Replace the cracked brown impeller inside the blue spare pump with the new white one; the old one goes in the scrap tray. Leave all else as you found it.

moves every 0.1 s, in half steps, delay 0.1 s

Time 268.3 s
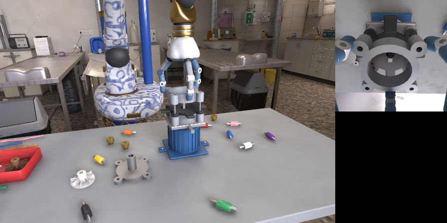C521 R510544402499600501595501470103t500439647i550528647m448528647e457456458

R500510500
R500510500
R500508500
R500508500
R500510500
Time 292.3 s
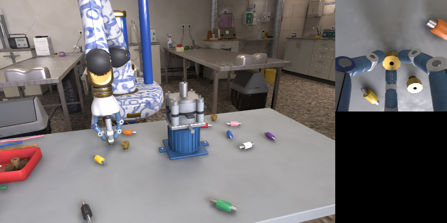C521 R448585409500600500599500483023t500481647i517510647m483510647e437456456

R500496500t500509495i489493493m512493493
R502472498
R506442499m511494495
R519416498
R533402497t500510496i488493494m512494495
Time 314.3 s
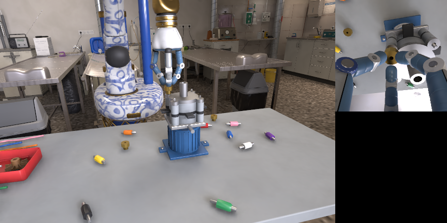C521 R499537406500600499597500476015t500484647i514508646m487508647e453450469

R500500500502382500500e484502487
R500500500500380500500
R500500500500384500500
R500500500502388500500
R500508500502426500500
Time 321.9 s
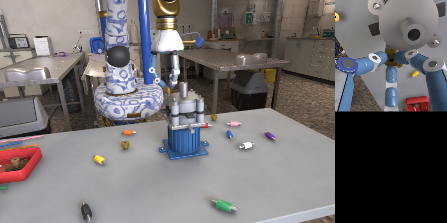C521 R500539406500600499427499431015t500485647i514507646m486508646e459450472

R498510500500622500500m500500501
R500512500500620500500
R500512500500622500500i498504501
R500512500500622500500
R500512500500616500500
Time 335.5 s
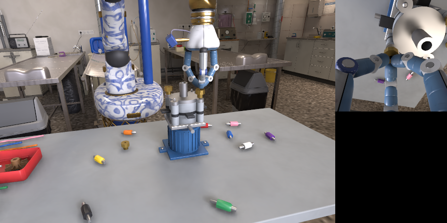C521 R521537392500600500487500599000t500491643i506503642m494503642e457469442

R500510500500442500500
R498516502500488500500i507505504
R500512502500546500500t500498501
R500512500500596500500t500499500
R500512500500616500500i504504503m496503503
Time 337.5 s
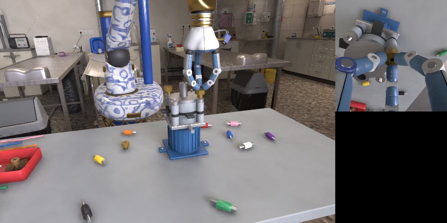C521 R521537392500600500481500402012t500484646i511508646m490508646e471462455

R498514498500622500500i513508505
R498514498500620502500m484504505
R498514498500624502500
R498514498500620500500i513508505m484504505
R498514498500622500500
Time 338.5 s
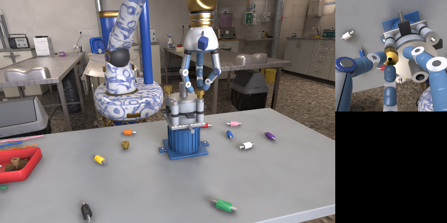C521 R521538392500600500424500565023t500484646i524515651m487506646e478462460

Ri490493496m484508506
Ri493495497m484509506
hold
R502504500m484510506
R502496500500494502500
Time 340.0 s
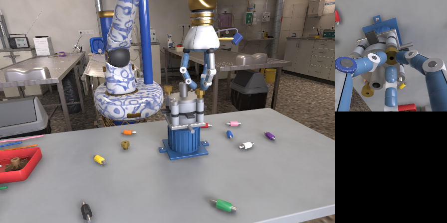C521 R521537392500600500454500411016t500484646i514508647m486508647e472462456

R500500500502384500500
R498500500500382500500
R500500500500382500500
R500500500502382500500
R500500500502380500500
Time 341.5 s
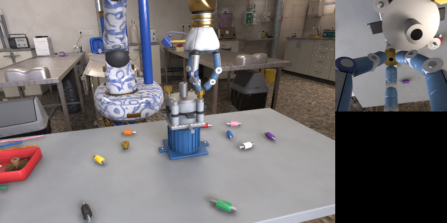C521 R521538392500600500550500587015t500484646i514507647m487508646e460466445

R500510500500596500500
R498510500500616500500t500500501
R498510500500620500500i499502500
R498510500502620500500
R498510500502622500500
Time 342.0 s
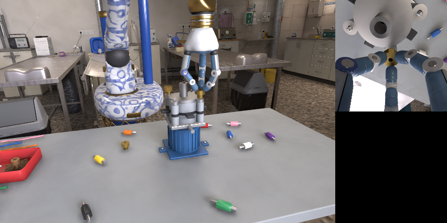C521 R521538392501600500600499503015t500485647i514507646m487509646e464464449

R500510500500620502500i499502500m499499501
R500510502500620502500
R500510502500622500500m499498501
R498510500500620500500
R498510500502622500500e511500506
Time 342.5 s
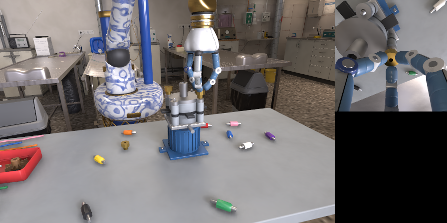C521 R521538392500600499556499417015t500485646i514508646m487509646e468463452

R500510502502622500500
R500510502500622500500
R500510502500620500500
R500510500500620500500m499497501
R500510500500620500500t500498500
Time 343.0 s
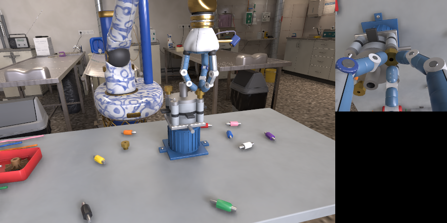C521 R521538392499600500440500420015t500485647i514508646m488508646e473462456

R502510500500622500500m498497502
R502510500500622500500i498501500
R502510500498620500500m497498502
R502510500498620500500t500500501
R502510498498622500500i499499500
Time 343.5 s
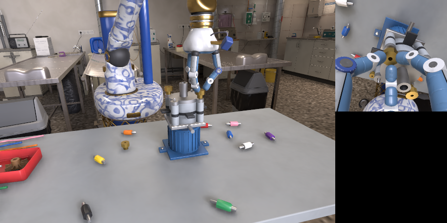C521 R521538392500600500402500519015t500483647i513509647m488507646e477462459

R502510498500614500500t500501500m496499502
R502510498500572500500t500501500
R500510498500526500500i500499500
R500510498m496499502
Rm495499502
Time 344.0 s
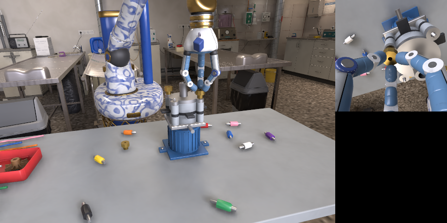C521 R521538392500600500426500567015t500484647i513509647m488507646e480462461

Rt500501500i500498500
R500500498
R500492498500494502500i501498500m495500502
R500492498500452500500t500501499
R500496500500406500500i500501500m501501499
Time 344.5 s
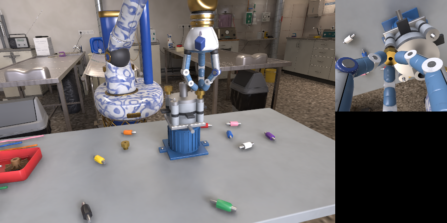C521 R521537392500600500421499561016t500485647i513507647m483506648e480462461

R500498500500388500500i500501500m503501499
R500500500500382500500
R500500500500382498500m502501499
R500500500502382498500m501500499
R500498500500382500500
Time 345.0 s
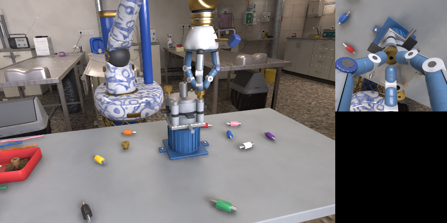C521 R521537392500600500409500459015t500485646i513508647m486508647e476462458

R500500500500384500500
R500500500502380500500e479504483
R500500500502382500500
R500500500502382500500
R500500500500384500500
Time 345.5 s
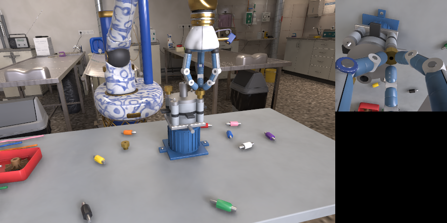C521 R521537392499600500497500400014t500485646i513508647m487508646e471462455

R500500500500382498500
R500500500502382500500
R500500500502382500500
R500500500502384500500
R498498500500382500500
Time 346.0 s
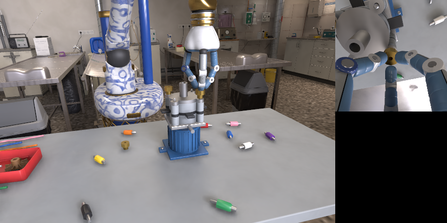C521 R521537392500600500593500464014t500485646i513508647m487508646e466463451

R500500500500382500500
R500500500502382500500
R500500500502380500500
R500500500500384500500
R500502502500390500500e481510482
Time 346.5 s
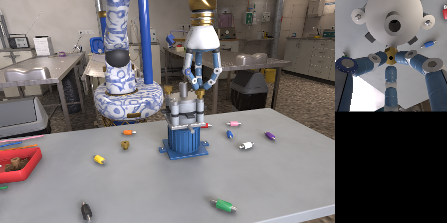C521 R521537392500600500579500561014t500485646i513508647m487508646e463465447

R500510500500434500500
R500516500500484500500
R500512500500546500500
R500510500500596500500
R500510500500616500500t500499501
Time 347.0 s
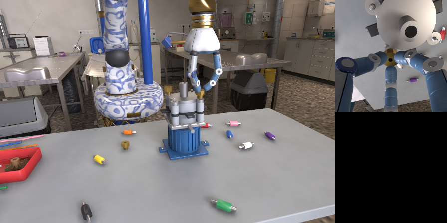C521 R521538392500600500576500565014t500485646i513506646m486508646e461465446

R500510500500622500500i500502501
R498510500500620500500i501502501
R498510500500622500500i501503501m501501501
R498510500500622500500
R500510500500622500500
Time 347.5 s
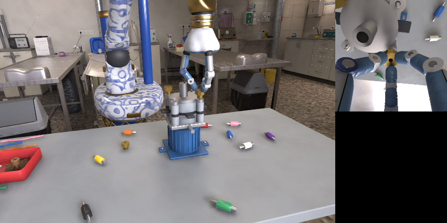C521 R521538392500600499591499459015t500485647i513507646m487509646e466463451

R500510500502620500500i501503502m500499501
R500510500502622500500
R500510500500620500500
R500510500500620500500t500498500m499498501
R500510500502620500500
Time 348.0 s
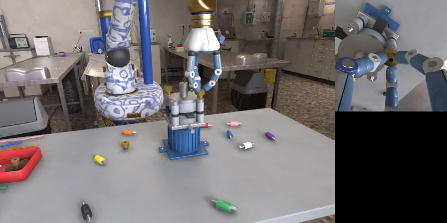C521 R521538392500600499504499400015t500484647i514507647m487509647e471462455

R500510500502622500500t500499500m499498501
R500510502500622502500t500501500m499498501
R500510502500620502500
R500510500500622500500i500503501e511500506
R500510500500622500500m498498501
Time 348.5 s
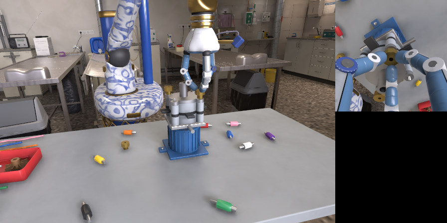C521 R521538392500600499411499454015t500484647i514507647m488508647e475462458

R500510500500622500500i500504501
R502510500500622500500
R502510498500622500500i500501500m497499501
R500510498498612500500m496499501
R500510498498572500500t500501499i500498499
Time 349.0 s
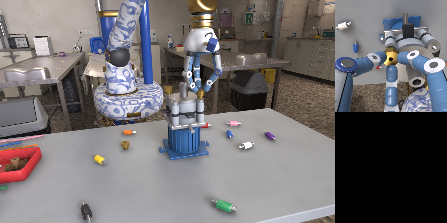C521 R521538392500600500414500550016t500484647i514511647m488508646e478462460

R500508498500528500500m496499502
Ri500497499
Rt500502500m495499502
Ri498497499m498499501
R500500498t500505498i494496497m504497498
R500492498500492500500i493496496m506496497
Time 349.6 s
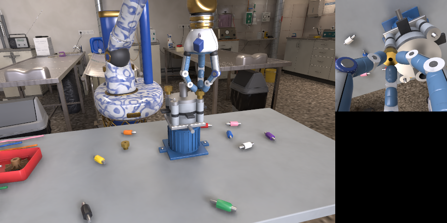C521 R521538392500600500426500567015t500484647i513508646m488508646e480463461

R500490498500452500500t500506497i493495496m507495496
R500492500500408500500t500503499i494496497m507496497
R500498500500386500500t500496502i504502503m496503502
R500500500500380500500
R500500500500380500500
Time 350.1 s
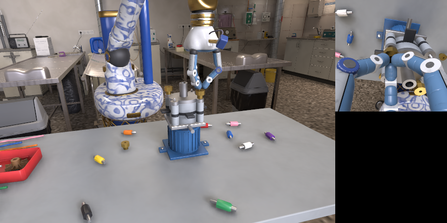C521 R521537392499600500400499493010t500486646i511506646m489506645e476462459

R500500500500380498500
R500498500502380498500
R500498500502382500500
R500500500500382500500
R500500500500382500500
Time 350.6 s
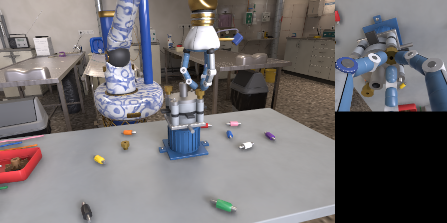C521 R521537392500600500464500407014t500485647i513507647m487508646e472462456

R500500500502382500500
R500500500502382500500
R498500500502382500500
R498500500502382500500
R500500500500384498500
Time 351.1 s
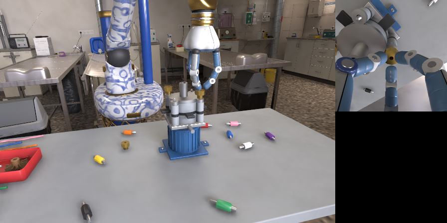C521 R521537392499600500569500427014t500485647i513507647m487508646e468463452

R502500500500382498500
R500500502502382500500e481508482
R500500500502382500500
R500500498500382500500
R500500500500384500500
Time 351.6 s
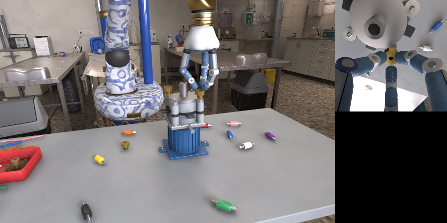C521 R521537392500600500598500520014t500485647i513507647m487508646e464464449

R500500502500382500500
R500502500500390500500
R500508500500430500500
R500514500500484500500
R498512500500548500500
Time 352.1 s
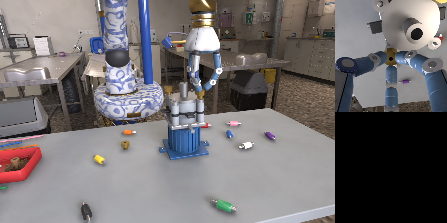C521 R521538392500600500550500587014t500485646i513507646m487508646e461466445

R500510500500596500500
R500508498500616500500i501501501
R500508498500622500500m499499501
R498508500500622500500i502502501
R498508500500622500500
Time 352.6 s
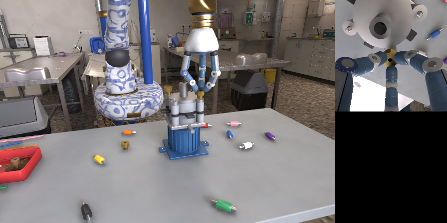C521 R521538392500600500600500504014t500485646i512507646m487509646e465464449

R498508500500622502500t500499501
R498508500500620502500i502502502
R498510500500622500500e512498509
R498510500500622500500m498497501e511500508
R498510500500622500500i502503502
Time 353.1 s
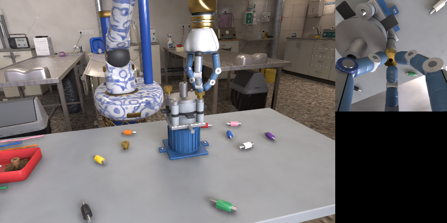C521 R521538392500600500547499412014t500485647i513507646m488509646e469463453

R498510502500622502500t500498500
R498510502502624500500m498497501
R500510502502622500500i502503502
R500510502500622500500t500501500m497496500
R500510502500622500500t500501500i502503502
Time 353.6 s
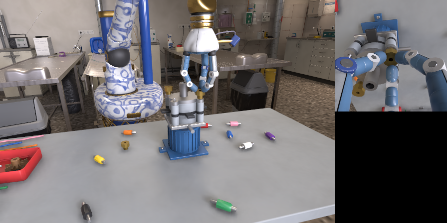C521 R521538392500600499440500420015t500483647i513507646m488508647e473462457

R500510502502622500500
R500510502502622500500
R500510502500620502500t500501500i503503502m498498501
R500510502500622502500m498499501
R500510500500622500500
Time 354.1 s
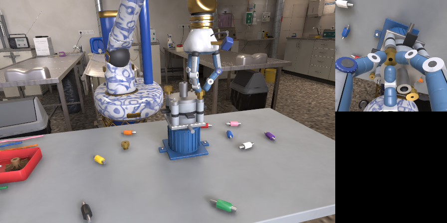C521 R521539392500600499402500520015t500484647i513507646m486506646e478462460

R500510500500612500500m498500501
R500510500502572500500t500501499
R500510500502528500500i503504503
Rm498501501
R500510500500502500500
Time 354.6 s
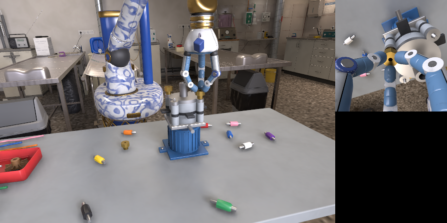C521 R521539392500600500426500567014t500485646i513507646m486506647e480463461

R500508500t500501500i503505503
R502500500i504505503m499502501
R502492500500494500500
R500492500500452500500i504505502m501501500
R498494500500406498500t500499500i500500499
R498498500502386498500i498497498
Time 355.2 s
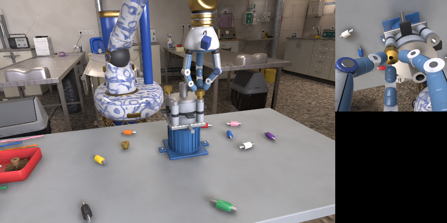C521 R521537392500600500407500536018t500485646i516511649m486508647e478462461

R500500500502384500500i497496498
R502500500500382500500
R500500500500382500500
R498500500500380500500
R500500500502382498500
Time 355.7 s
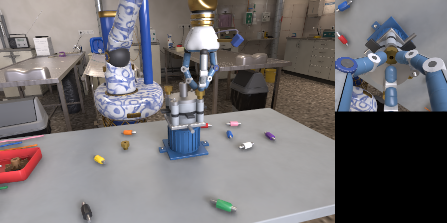C521 R521537392499600499427499431016t500484646i514508647m486508647e474462458

R500498500502382498500
R500498498500382500500
R500500500500382500500
R500500500502384500500
R500500500502380500500e479504481
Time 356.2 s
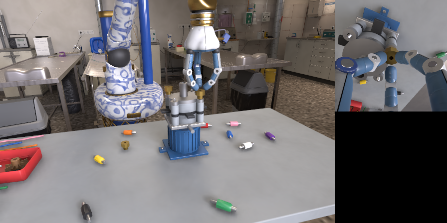C521 R521537392500600500519500402016t500484646i514508647m486508647e471462455

R500500500500380500500
R500500500500382500500
R500500502502382500500
R500500500502384500500
R500500500502382500500
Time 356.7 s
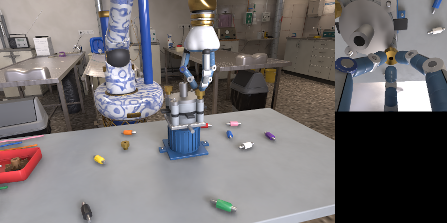C521 R521537392500600500597500475016t500484646i514508647m486508647e466463451

R500500500500382500500
R500500500500380500500
R500500500500382500500
R500502500502390500500
R500510502502432500500
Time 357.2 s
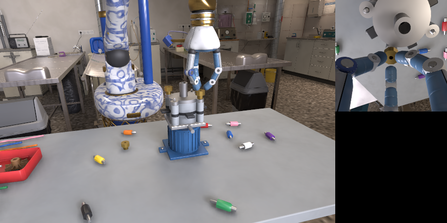C521 R521537392500600500557500582016t500484646i514508647m486508647e461466446

R500518500500486500500
R500514500498546500500
R500510500500594500500
R500510500500616500500t500500501m501500500
R500510500500622500500i500501500
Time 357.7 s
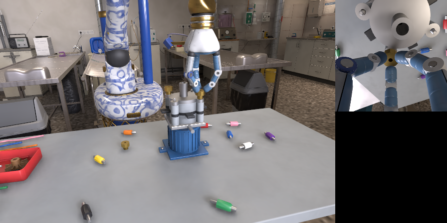C521 R521539392500600500589500546015t500485646i514507646m486508647e463464448

R498510500500620500500
R500510500500622500500
R500510500500624500500
R500510500500622500500i499500501
R500510500500620500500t500498501m500498500e511500506
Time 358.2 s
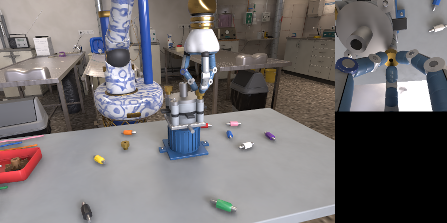C521 R521539392500600499586500449015t500486646i514508646m487509647e467463451

R500510500500620500500m500498499
R500510500500622500500
R500510500500620500500m501498499
R498510502500622500500t500498501
R498510502500620500500
